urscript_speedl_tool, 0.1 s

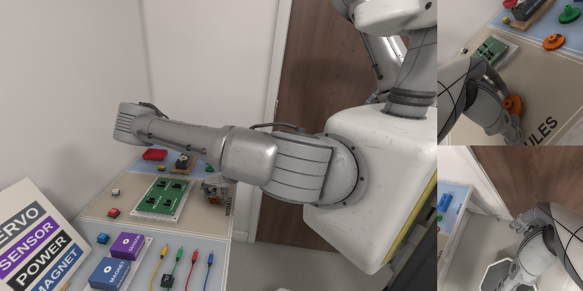R 555 146 691, -64 67 -39, 7 55 83, 104, tips 9 -10 133, 25 112 135, 7 113 135, -11 113 131. L -2 526 605, -2 100 1, 91 2 -40, 20, tips 16 -25 122, 18 -75 123, 7 -48 70, -11 -45 63. Base. Camera 534, 1 44 90, 100 -3 0

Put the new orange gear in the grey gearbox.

speedl(in_tool([-0.002, -0.003, 0.000, 0.00, 0.00, 0.00]), a=5) # right
rq_move(0) # right
set_thumb([0.000, 0.000, 0.000]) # right
set_index([0.000, 0.000, 0.000]) # right
set_middle([0.000, 0.000, 0.000]) # right
set_ring([0.000, 0.000, 0.000]) # right
speedl(in_tool([-0.004, -0.002, -0.029, 0.00, 0.00, 0.00]), a=5) # left
rq_move(242) # left
set_thumb([0.000, -0.015, -0.006]) # left
set_index([-0.005, 0.012, -0.001]) # left
set_middle([0.000, 0.000, 0.000]) # left
set_ring([0.000, -0.009, -0.007]) # left
set_base([0.000, 0.000, 0.00])
